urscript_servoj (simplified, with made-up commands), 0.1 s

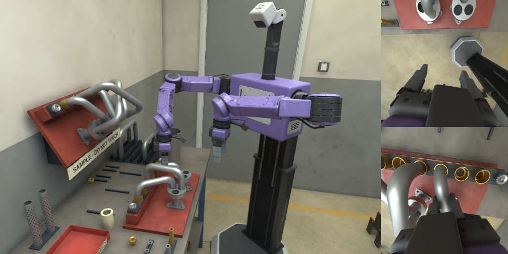R joints 96 38 69 94 -63 -81 108, 532 -146 942, 4 6 -100, -50 -86 -7, 27. L joints 109 35 75 117 -48 -96 48, 404 71 1051, 0 0 -100, -87 -50 0, 81. Torso joints 820. Base. Camera 1061 717 1523, -57 -74 -36, -79 61 2
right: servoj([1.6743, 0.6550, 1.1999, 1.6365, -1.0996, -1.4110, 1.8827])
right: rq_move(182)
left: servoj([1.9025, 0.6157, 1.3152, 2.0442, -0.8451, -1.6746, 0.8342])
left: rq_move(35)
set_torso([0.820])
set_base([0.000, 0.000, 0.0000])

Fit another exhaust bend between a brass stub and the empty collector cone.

right: servoj([1.6738, 0.6541, 1.1996, 1.6350, -1.0994, -1.4105, 1.8818])
right: rq_move(144)
